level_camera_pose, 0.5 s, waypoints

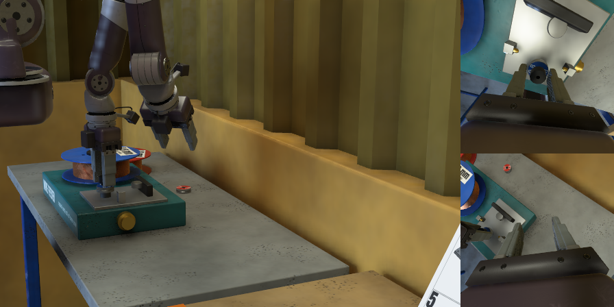R -110 310 1508, 19 76 62, 96 1 -30, 54. L -288 416 1600, 0 100 0, 58 0 -82, 40. Base. Camera 527, 0 22 98, 100 0 0
R472578627519576562596501470054 L428604650500600500558500418040 B500500500

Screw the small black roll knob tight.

R472577627 L428604650500600501599500513040
